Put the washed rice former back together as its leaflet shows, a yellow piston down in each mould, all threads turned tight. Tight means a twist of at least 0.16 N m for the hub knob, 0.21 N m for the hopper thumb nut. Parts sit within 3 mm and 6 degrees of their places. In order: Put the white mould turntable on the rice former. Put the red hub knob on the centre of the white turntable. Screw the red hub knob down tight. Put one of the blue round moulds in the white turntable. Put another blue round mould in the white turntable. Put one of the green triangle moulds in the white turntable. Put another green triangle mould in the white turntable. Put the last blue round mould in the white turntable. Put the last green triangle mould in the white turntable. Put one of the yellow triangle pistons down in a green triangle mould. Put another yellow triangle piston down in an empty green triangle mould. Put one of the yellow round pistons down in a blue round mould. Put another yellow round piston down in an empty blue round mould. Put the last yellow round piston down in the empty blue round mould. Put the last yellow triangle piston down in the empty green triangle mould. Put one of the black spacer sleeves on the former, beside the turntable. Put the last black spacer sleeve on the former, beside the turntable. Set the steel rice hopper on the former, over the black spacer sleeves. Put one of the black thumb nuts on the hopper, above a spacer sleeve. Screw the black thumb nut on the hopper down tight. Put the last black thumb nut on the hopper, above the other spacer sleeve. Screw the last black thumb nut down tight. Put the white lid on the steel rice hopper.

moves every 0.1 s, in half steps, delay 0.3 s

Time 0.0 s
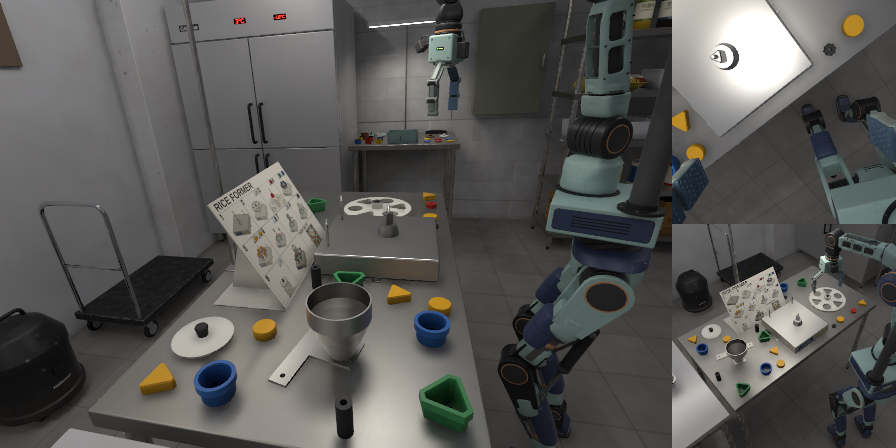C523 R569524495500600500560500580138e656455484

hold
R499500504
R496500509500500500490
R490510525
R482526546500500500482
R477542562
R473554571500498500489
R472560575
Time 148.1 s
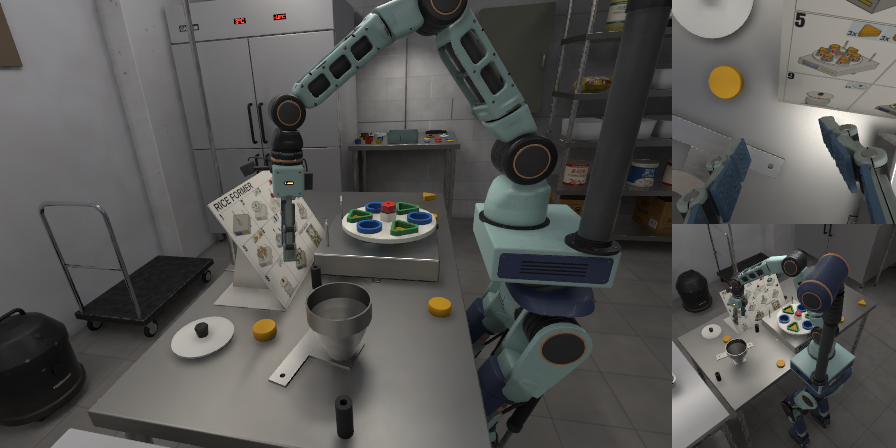C523 R463583424492600499484500599068e543472444

R468578451499502494500
R476580464499502497500
R484566477
R489542488
R496518495499500502500
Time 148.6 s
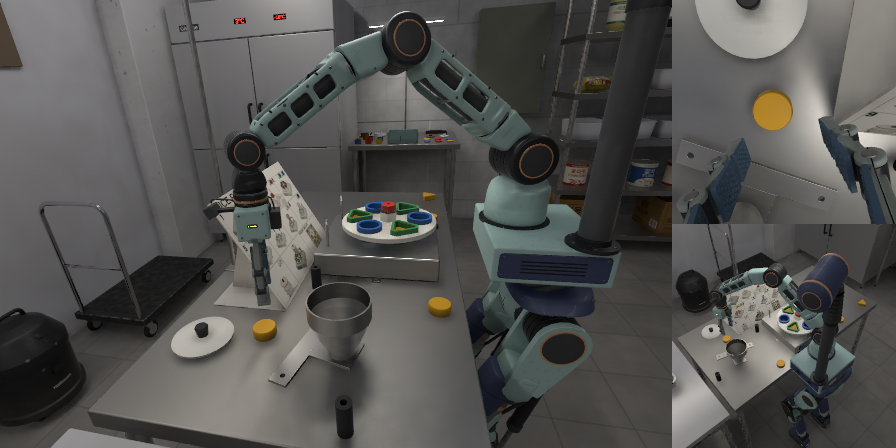C523 R452601408500600500486500599068e526490435

hold
hold
R500500500
R500502500
R500510500
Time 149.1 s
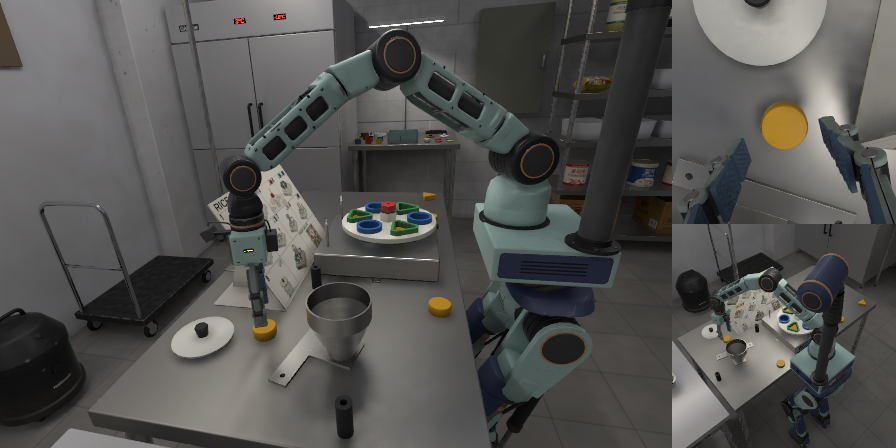C523 R451606406500600500487500599068e523493433

R500522500
R500536500
R500544500
R500536500
R500522500
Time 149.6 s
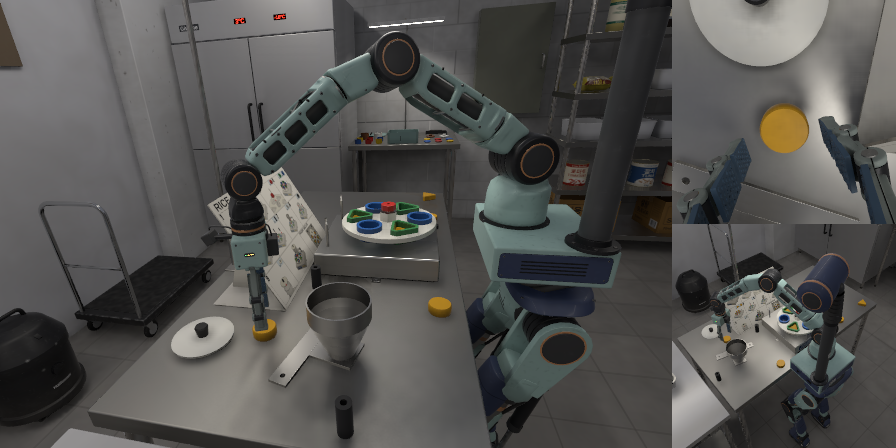C523 R451611406500600500487500599068e522495433

R502510501
hold
hold
R498500499500500500460
R498500499500500500460
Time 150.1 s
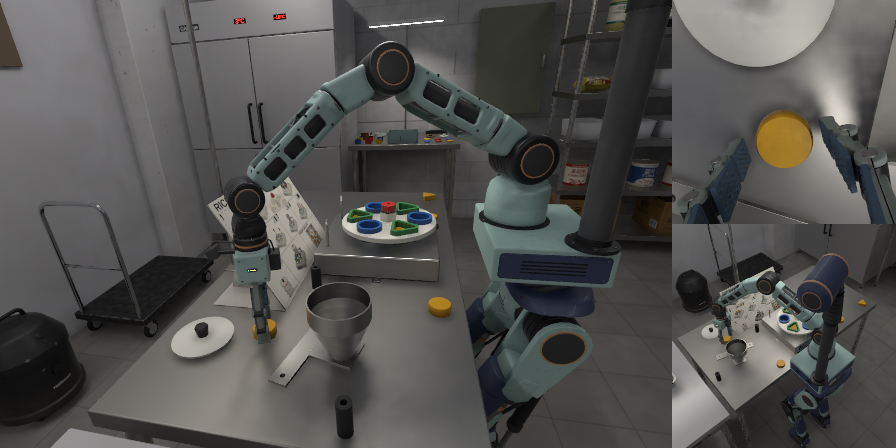C523 R451616406500600500487500599068e520498432

R500500500500500500460
R500500500500500500460
R500500500500500500460
R500500500500500500490
R500500500500500500490
R500500500500500500490
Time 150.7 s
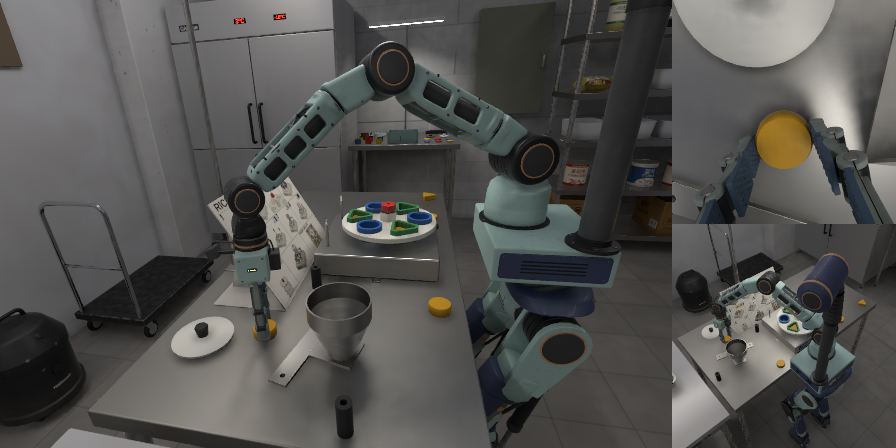C523 R451616406500600500487500599049e520498432

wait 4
R500488500
R502474504
R514460515
R528452529
R546452546
R558458560
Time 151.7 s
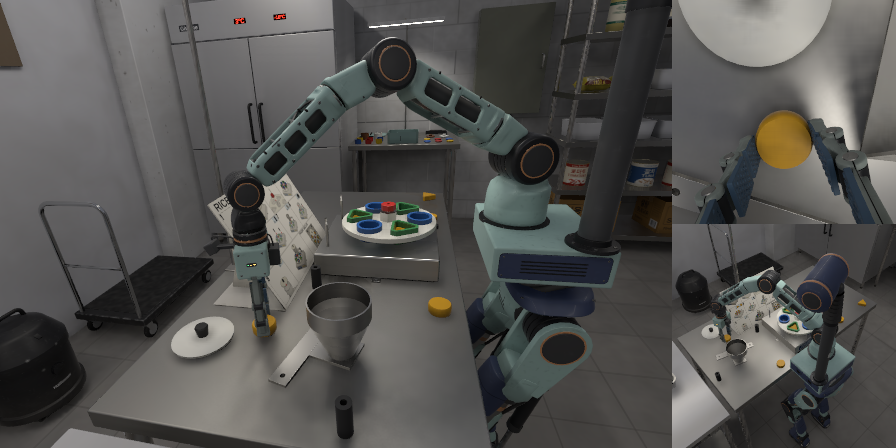C523 R452612408499600500487500599049e523494434

R565462567
R567462568
R567462568
R569462570
R569464570501498498500
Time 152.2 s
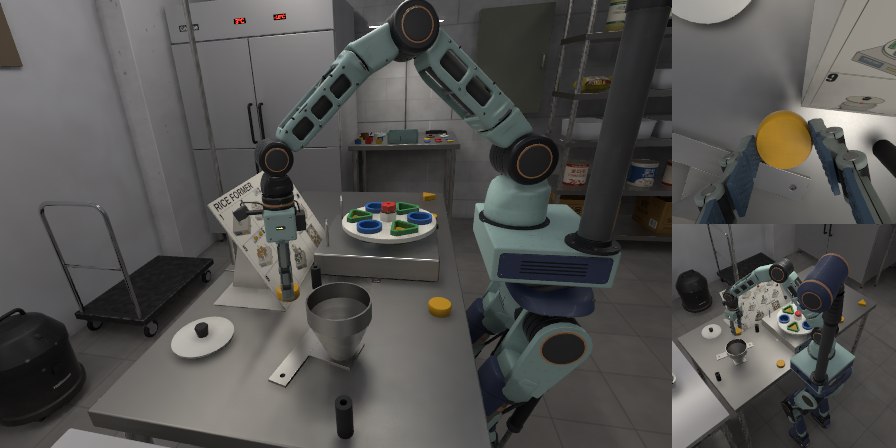C523 R468600423499600500487500599049e537477443

R567466568
R566466570
R566468570
R569470570
R569470570
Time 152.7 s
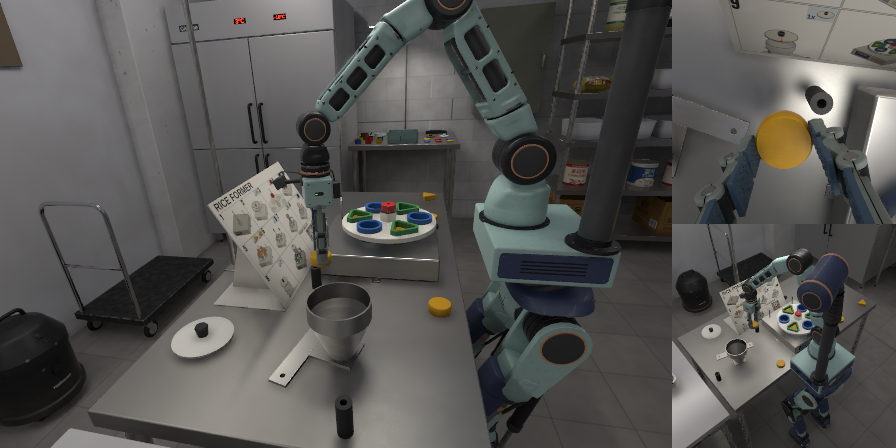C523 R486590442498600500486500599049e555464450

R567472571
R569474572
R566482570501498498500
R560490564
R546496549
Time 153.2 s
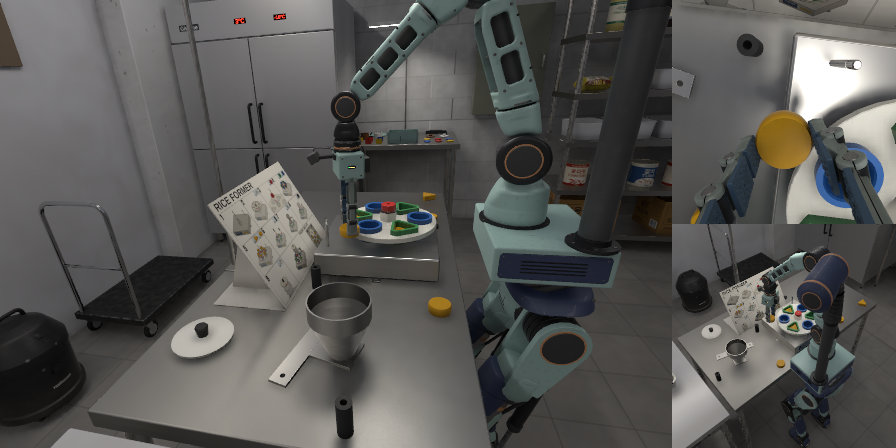C523 R505582462499600499486500599049e574457451

R530498531
R514500515
hold
hold
hold
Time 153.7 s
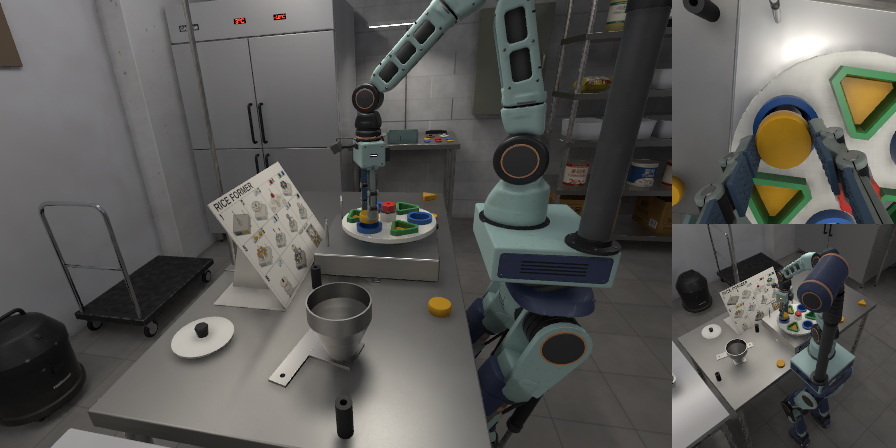C523 R516581473499600500485500599049e582455450

hold
R498504499
R497508501
R497514501
R499516502
R500518500
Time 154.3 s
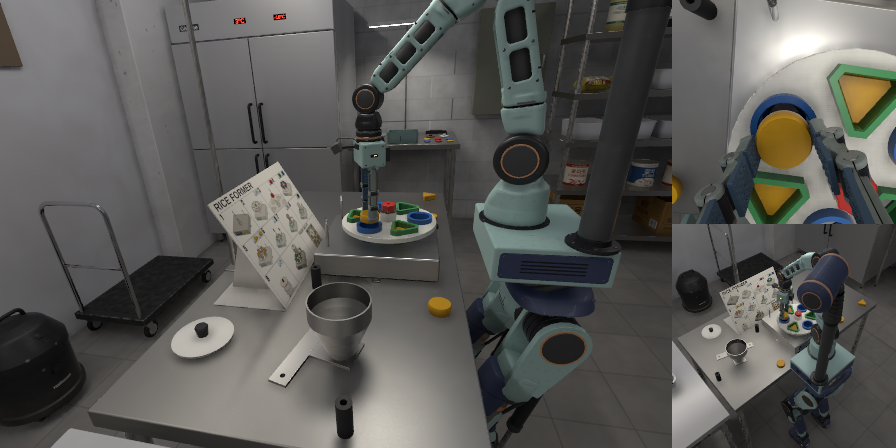C523 R516581473499600500485500599049e581456450

R500518500
R500514500
R500510500
hold
hold
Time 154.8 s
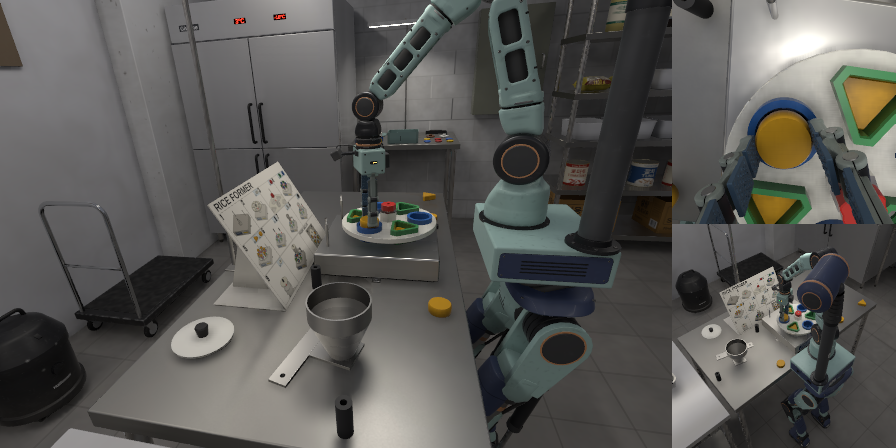C523 R516586473499600500485500599049e577457452

R500502500
hold
R500502500500500500518
hold
hold
hold
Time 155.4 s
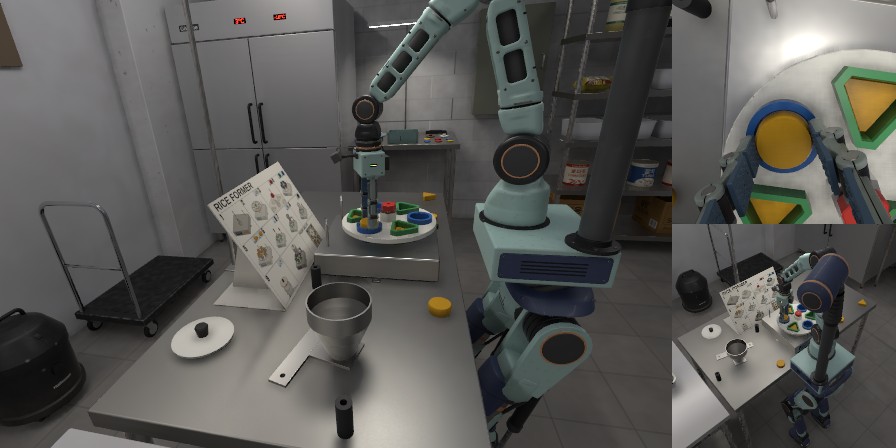C523 R516587473499600500485500599050e577457452

hold
hold
R500488500
R501474498
R506464487501498498500
R511462474501498496500
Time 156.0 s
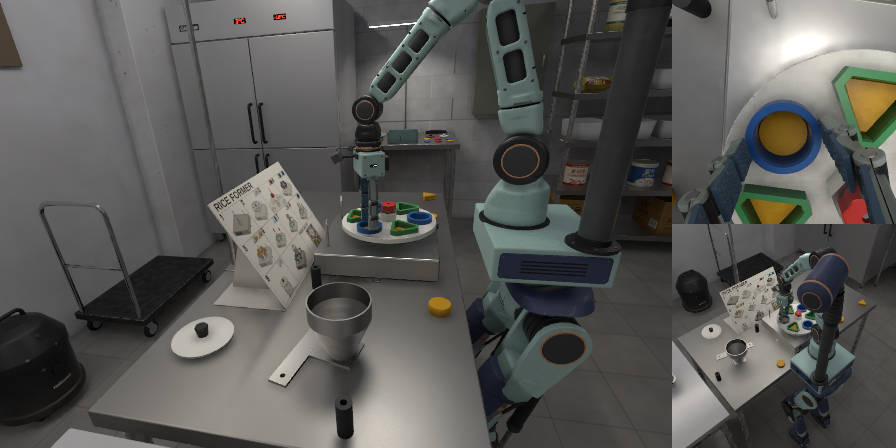C523 R516587473499600500485500599067e578456452

R519476448500494493500
R531496427502492490500
R542510412504490488500
R545518407502488487500
R544526412502490487500
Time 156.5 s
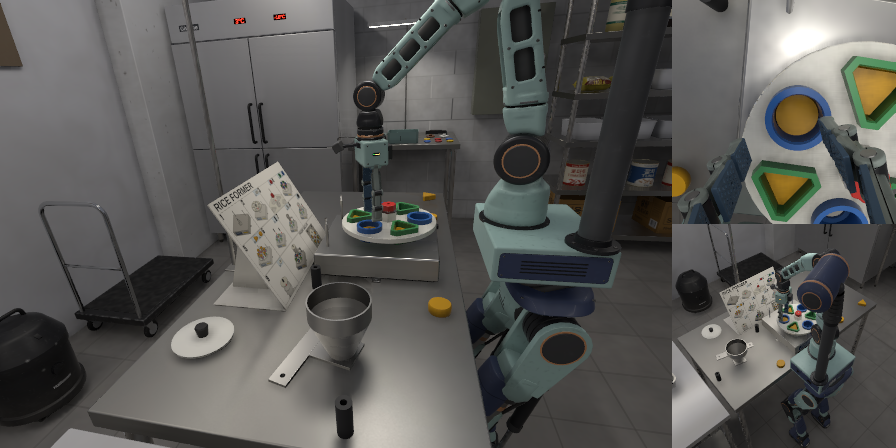C523 R519579465503600501482500598067e585455446

R544534416501490488500
R546546420501490488500
R546554423501490488500
R544558426501492488500
R546558427501492491500
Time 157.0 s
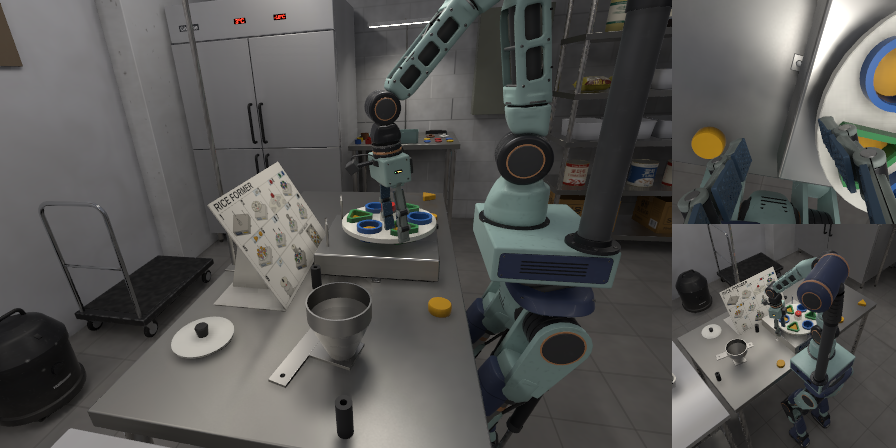C523 R531586441514599505472499596067e583455443

R547556428501492491500
R544552436501492491500
R532540454500494493500
R521526470499496494500
R509510487
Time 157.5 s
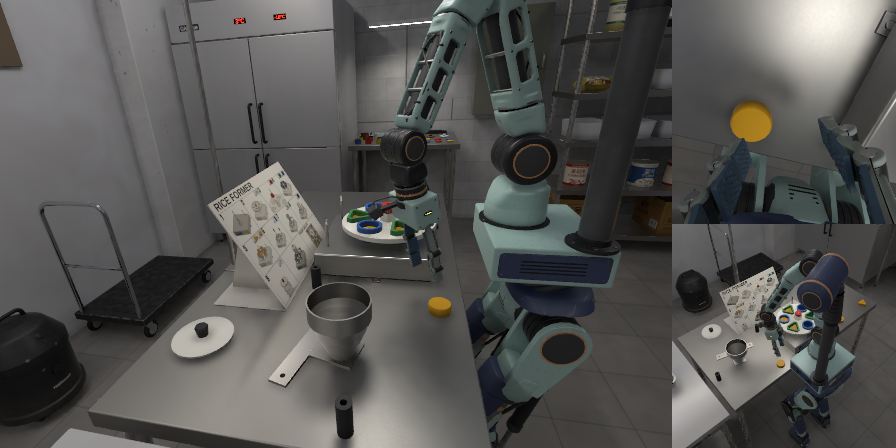C523 R545603419524597510463499593067e565460440

R503502495
hold
hold
R499510502
R498524503e472512502
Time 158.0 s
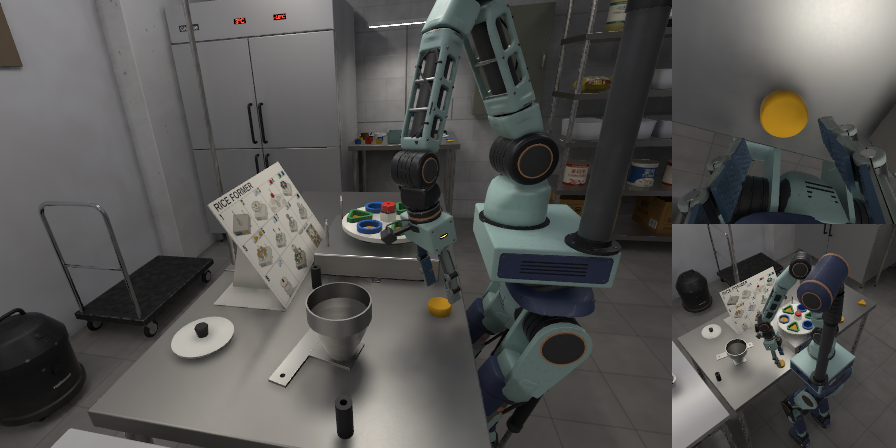C523 R548606415526596511462500592067e560462438

R499538504e457520499
R498542503e456524494
R499534502
R500522500
R500510500
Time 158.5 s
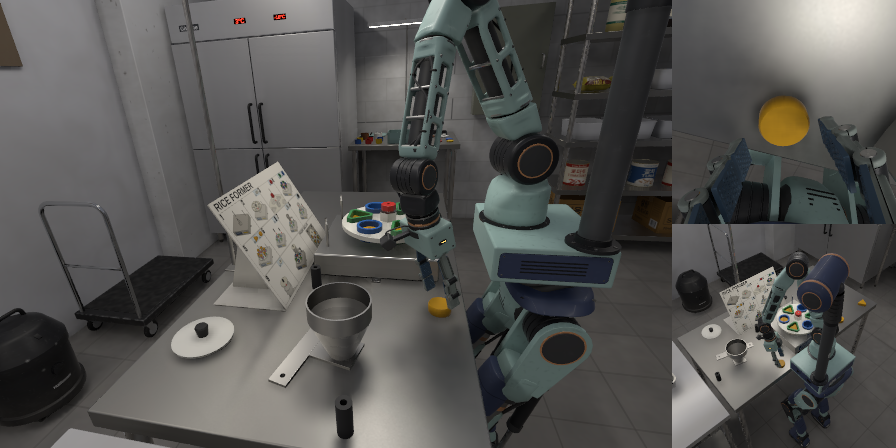C523 R548612416526596510462500592067e552466437

hold
R500500500
R500500500500500500460
R500500500500500500460
R500500500500500500460
R500500500500500500460
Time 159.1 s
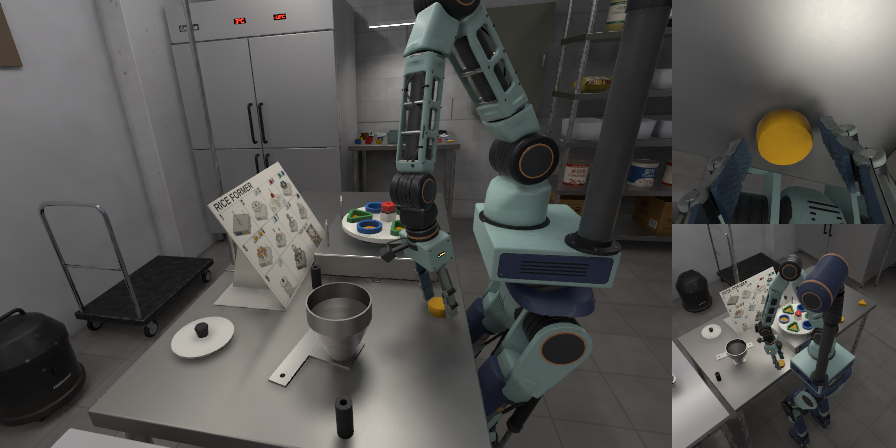C523 R548616416526596510462500592067e549468436

R500500500500500500460
R500500500500500500490
R500500500500500500490
R500500500500500500490
hold
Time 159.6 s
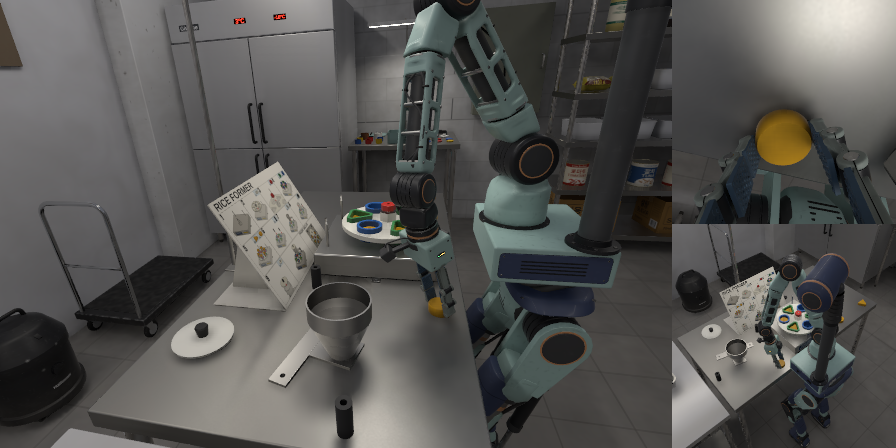C523 R547616416526596510462500592050e549468436

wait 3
R500488500
R499472504
R495454518
R488440535500502500500
R483432556500504500500
R483434571501504498500
R482436578501504498500
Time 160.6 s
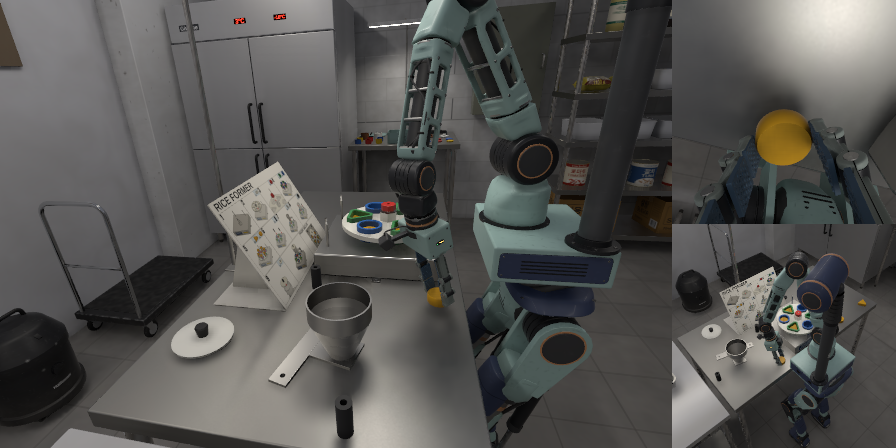C523 R546607420525596510462500593050e560462440

R485434582503504499500
R492436585503504499500
R496438587503504499500
R501450590501504498500
R507464595501504498500
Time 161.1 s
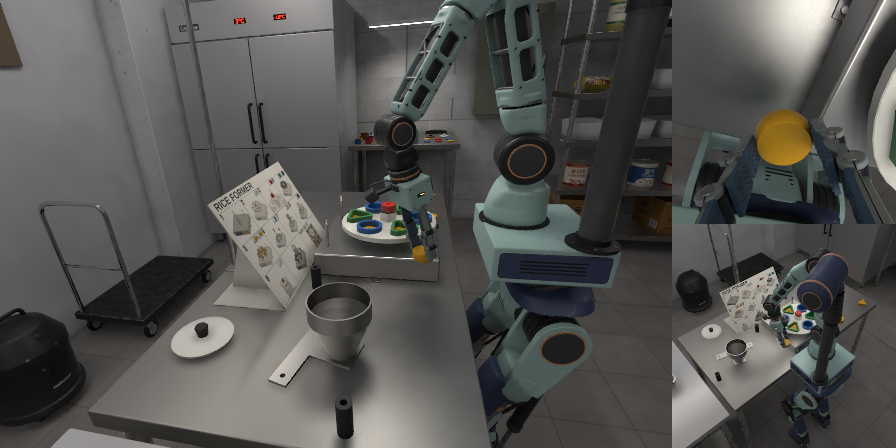C523 R542589441526596509466501594050e582455444

R515482601503506499500
R523494601503506499500
R528498600503504499500
R531500592503504499500
R526500567
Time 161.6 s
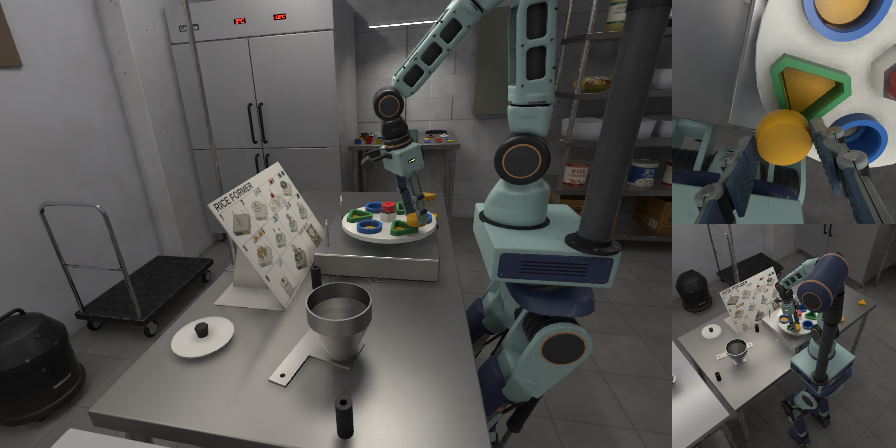C523 R545580467526596507471501596050e590454444

R518500544504502498500
R508500520
hold
hold
hold
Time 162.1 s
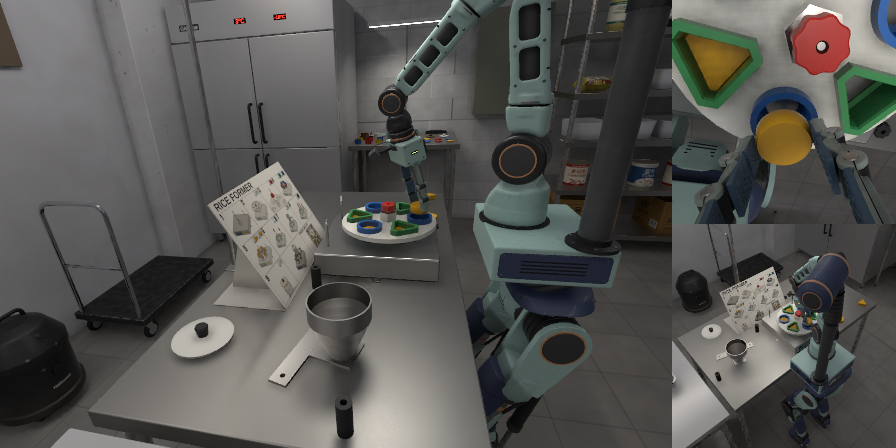C523 R551580483527596507473500596050e590454446

R500506500499500502500
R500510500
R500514500
R500516500
R500518500
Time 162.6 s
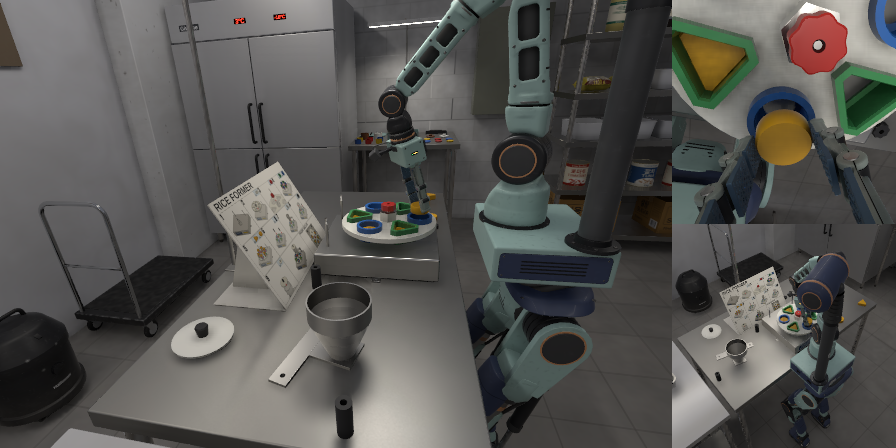C523 R551581483527596507473500596050e589454447

R500516500499500502500
R501512498
R501508498
R500506500
hold
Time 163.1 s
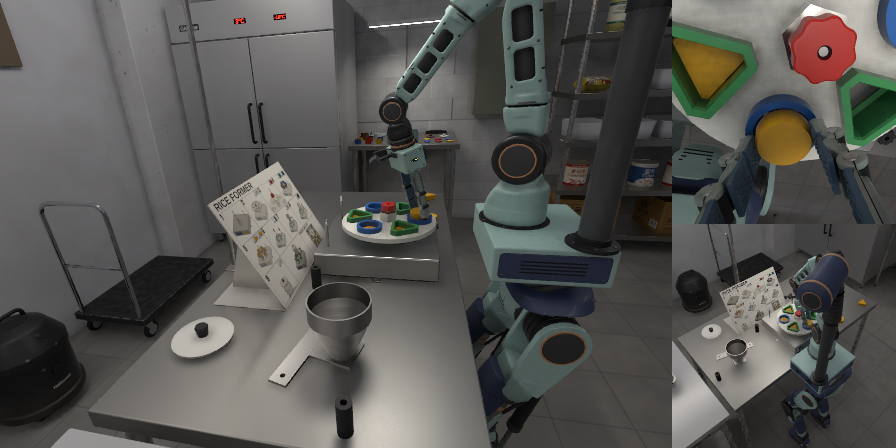C523 R552586483526596507473500596050e586455449

hold
hold
R500502500500500500517
hold
hold
hold
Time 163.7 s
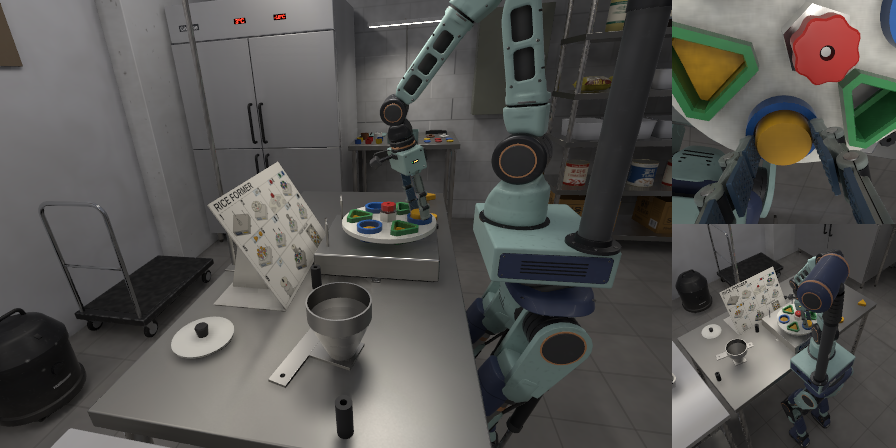C523 R552586483526596507473500596052e586455449

hold
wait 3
R500488500
R501474503
R507466517499504502500
R515466535498510503500
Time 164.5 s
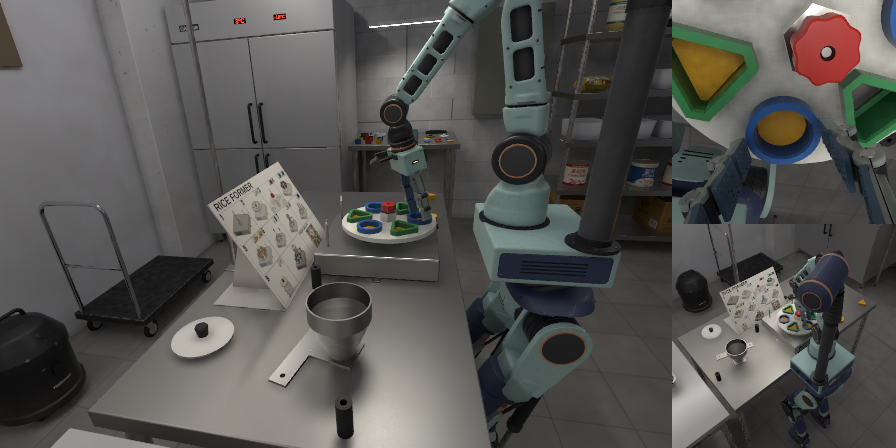C523 R552585483526596507473500596067e587455448

R527482563498518506500
R537500584499524509500
R542512595499528512500
R542516597499528512500
R543522596502528511500
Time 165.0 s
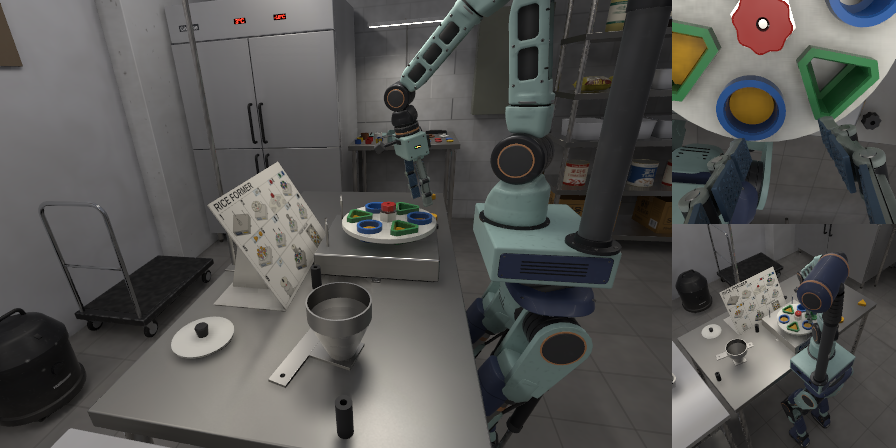C523 R557580495522598502486501599067e591454448

R543530596502528511500
R539542591503526509500
R537552587503524509500
R536560586505524511500
R537562584505524511500e496534587
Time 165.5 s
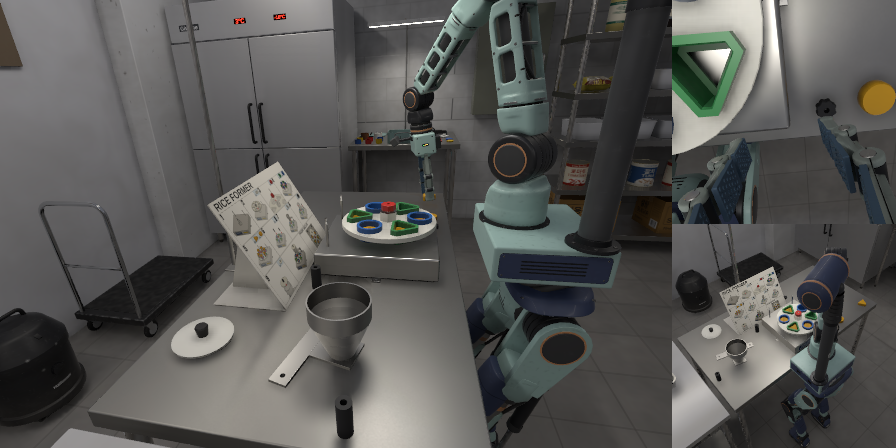C523 R569587521511599497512501599067e585457463

R536560581506524509500e504538586
R531556575504522508500
R522542556505516506500
R514528536504510505500
R506510516503504502500
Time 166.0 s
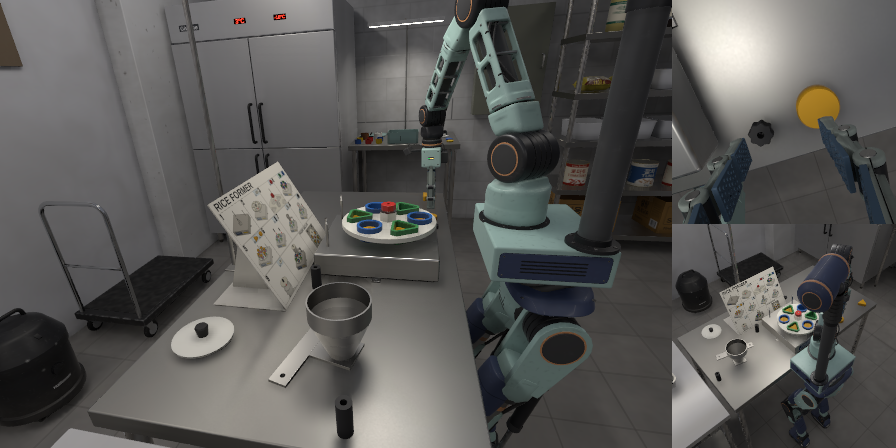C523 R579603543502600498533501594067e583467487

hold
R498500499
hold
R500502500
R499510502
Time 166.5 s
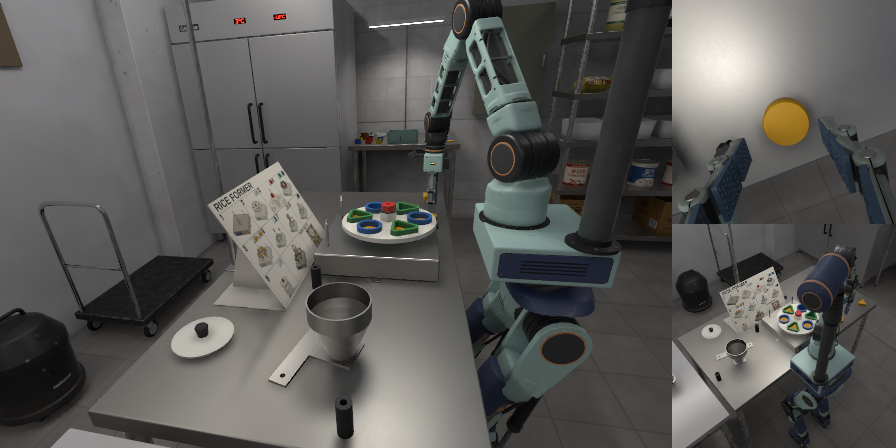C523 R581606548500600500538500593067e584470491

R498522503
R497536505
R498542506
R499534504
R499522502
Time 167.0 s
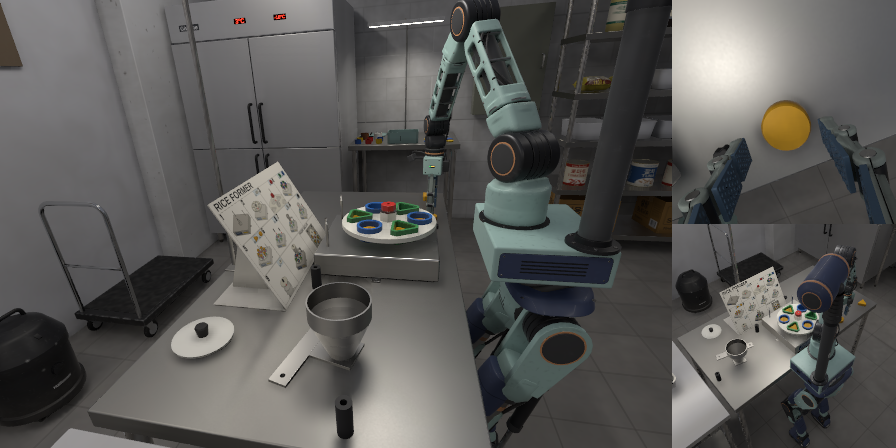C523 R580611549500600500538500593067e584472495

R500512500
hold
hold
R498498499500502500460
R500500500500500500460
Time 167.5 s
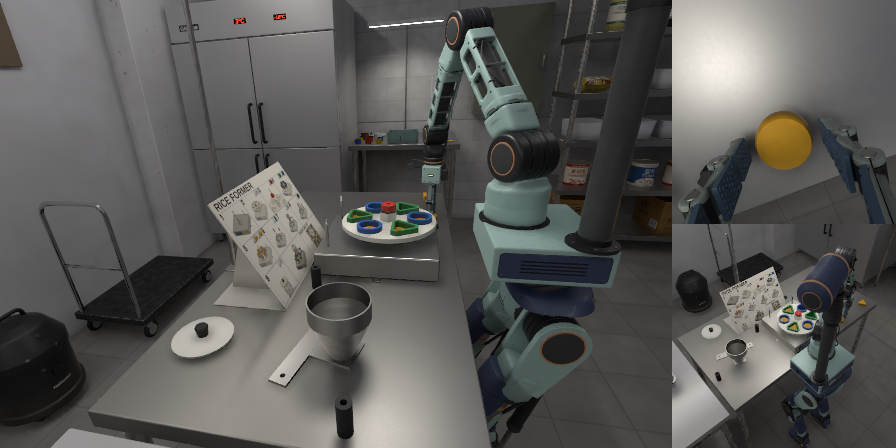C523 R580617550500600500538500593067e583475498

R500500500500500500460
R500500500500500500460
R500500500500500500490
R500500500500500500490
R500500500500500500490
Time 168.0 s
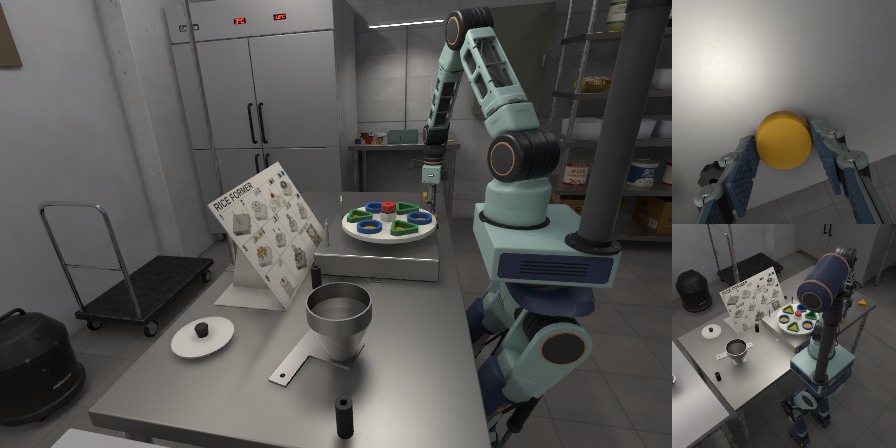C523 R580617550500600500538500592050e583475498

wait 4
R500488500
R497474498
R486456488
R473446479
R452442467
R439446455498498499500
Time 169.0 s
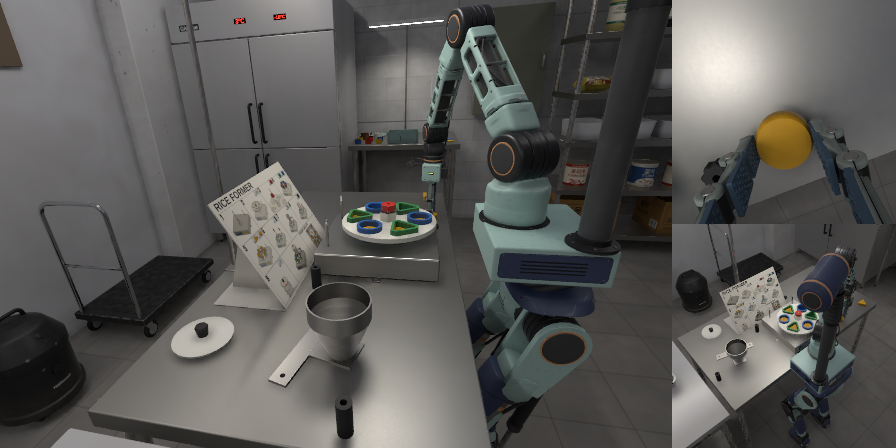C523 R579613549500600500538500592049e583472494

R430446449
R429448448
R429448448
R429448448499498502500
R427450447
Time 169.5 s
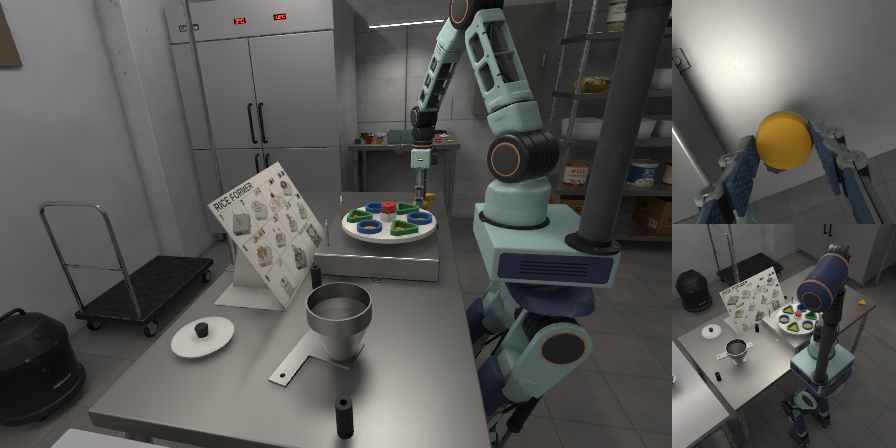C523 R565597538500600500537499593049e579463478

R427454447
R426462446498498499500
R423472446
R421484445499498502500
R429492448
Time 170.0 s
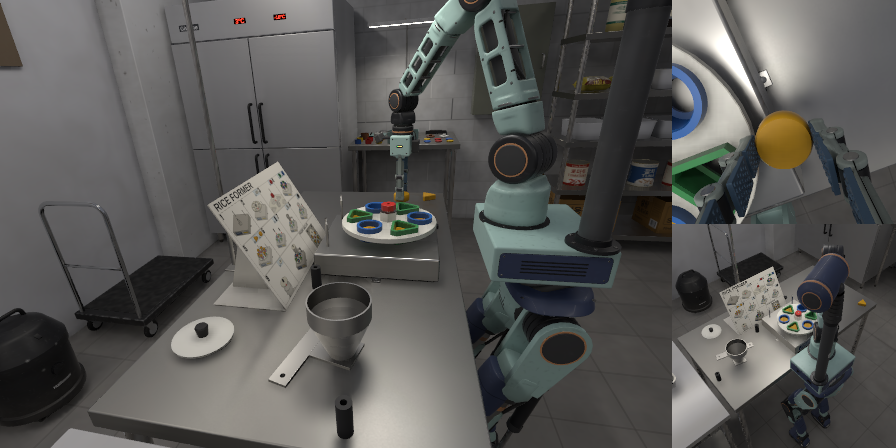C523 R545584524500600500536500593049e580458464

R445496460
R465500476
R484500489
R493500495
hold
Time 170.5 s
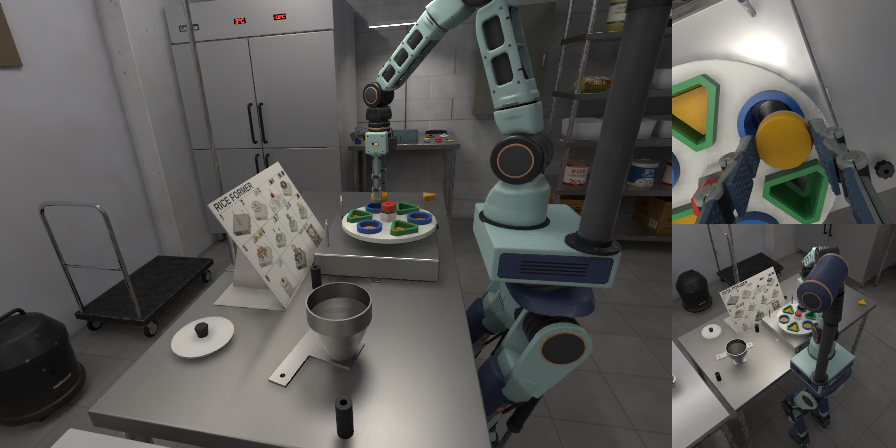C523 R527581511500600500535500594049e576458461

hold
R502504501
R503510502
R503514502
R502516501
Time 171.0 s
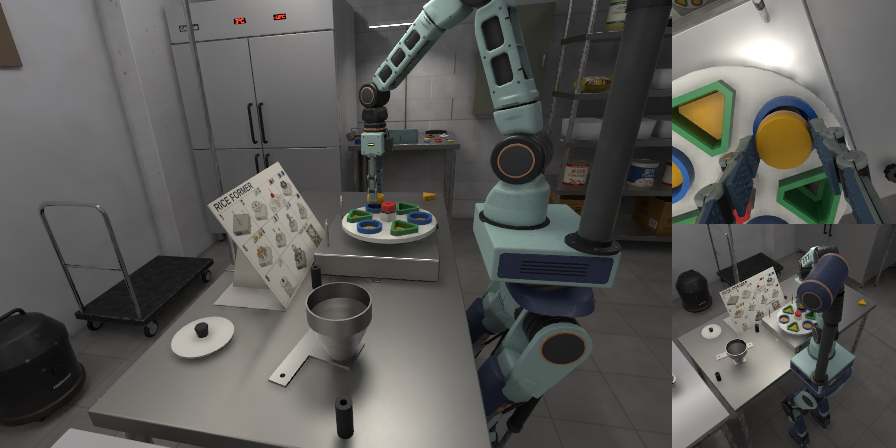C523 R525581510500600500535500594049e576458461

R502518501502500501500
R500518500
R500512500
R500508500
R500506500
